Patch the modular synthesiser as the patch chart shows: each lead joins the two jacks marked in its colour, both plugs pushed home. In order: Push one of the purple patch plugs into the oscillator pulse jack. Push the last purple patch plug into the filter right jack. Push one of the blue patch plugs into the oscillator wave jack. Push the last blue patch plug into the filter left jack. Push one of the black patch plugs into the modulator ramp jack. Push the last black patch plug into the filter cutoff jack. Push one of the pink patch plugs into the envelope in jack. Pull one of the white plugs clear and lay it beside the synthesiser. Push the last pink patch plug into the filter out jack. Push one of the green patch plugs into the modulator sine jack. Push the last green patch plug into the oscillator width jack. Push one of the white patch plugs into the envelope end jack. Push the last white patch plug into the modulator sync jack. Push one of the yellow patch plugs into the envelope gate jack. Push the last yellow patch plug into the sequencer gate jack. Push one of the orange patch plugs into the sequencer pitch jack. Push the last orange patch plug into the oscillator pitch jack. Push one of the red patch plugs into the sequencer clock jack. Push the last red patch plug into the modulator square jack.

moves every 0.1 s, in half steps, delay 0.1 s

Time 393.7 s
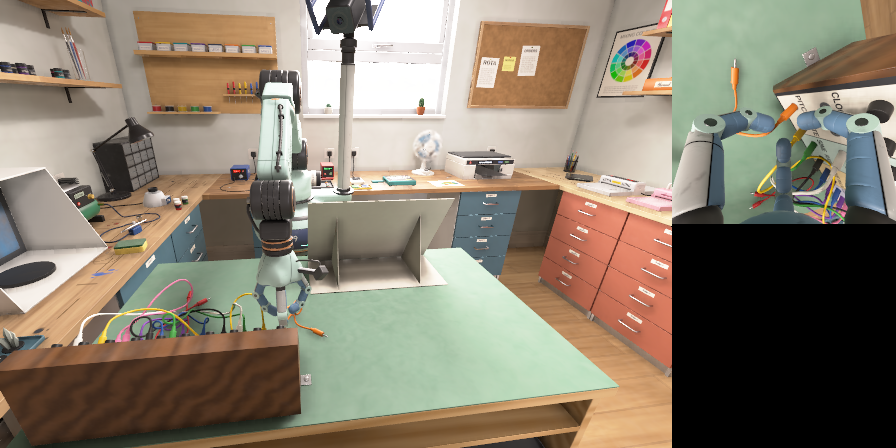C522 R476606377507599491426499433028t500480632i521512634m482510633e465496455

R504472568469444463500t500502500i495497499m502499500
R517516566466446472500t500503498i495497497m505497497
R527556552466452482500t500500501i499499501m500500501
R531582534463456492500t500503498i495497497m505497497
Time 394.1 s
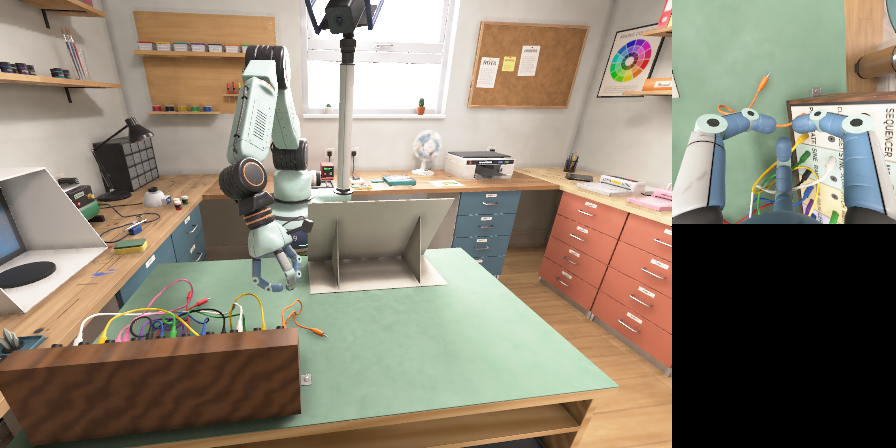C522 R478599388538590479459496409020t500482632i516509632m485508632e457484465

R532588514461458503500t500498501i501500501m499501501
R528582505470466509500t500499501m498501502
R520562498
R511536495498494501500i501501501
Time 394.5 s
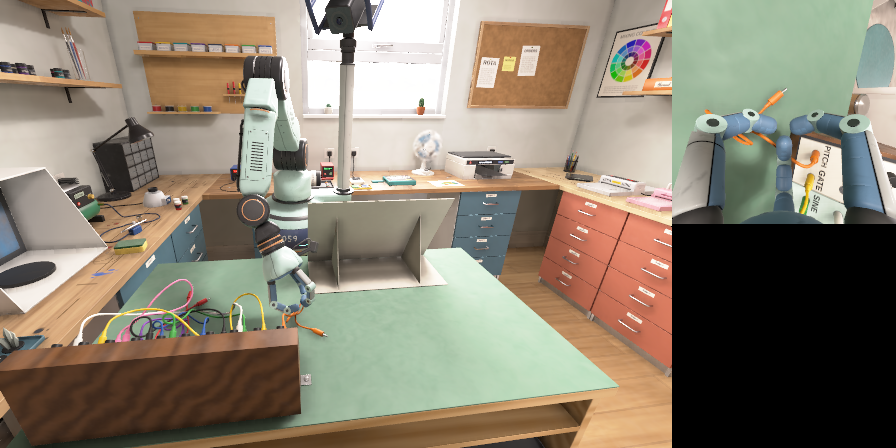C522 R485617393547583470487473405018t500482632i514508631m486508631e457491458

Rm498501501
R500502500
hold
hold
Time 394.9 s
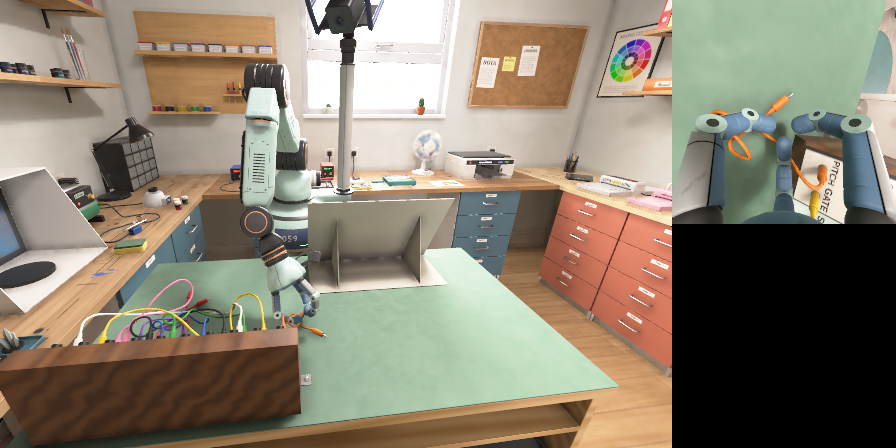C522 R486621392547583470490472405020t500482633i515509632m484509633e458495455

R512512499500494500500
R523524498500490500500
R523530498500490500500
R518526497499492498500
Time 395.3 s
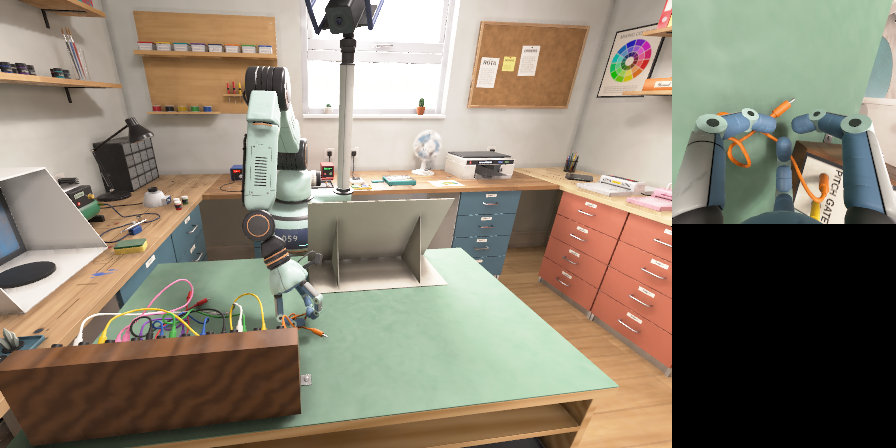C522 R489624392548583472493472404021t500482633i515509632m484509633e459497454

R510524500501494497500
R506520501500496500500m500500499
R503520501
R502520499m501499500
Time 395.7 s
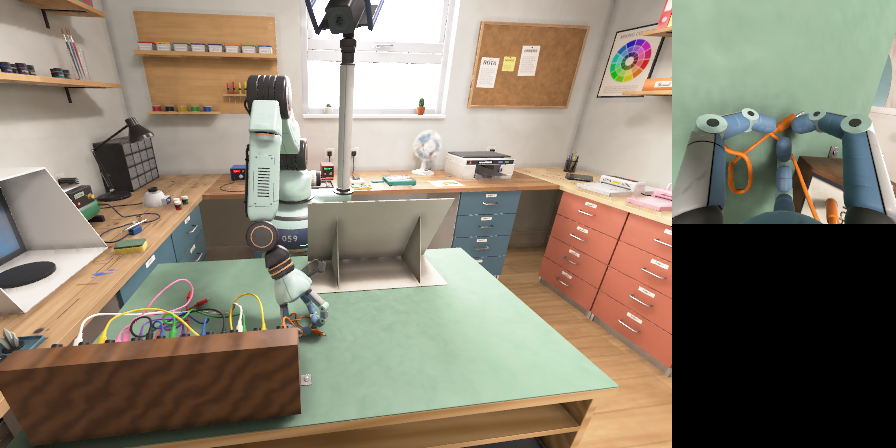C522 R491629392550583474498472404021t500482633i515509632m484510633e459502451

hold
hold
R502508499m499498501
Rm498498501
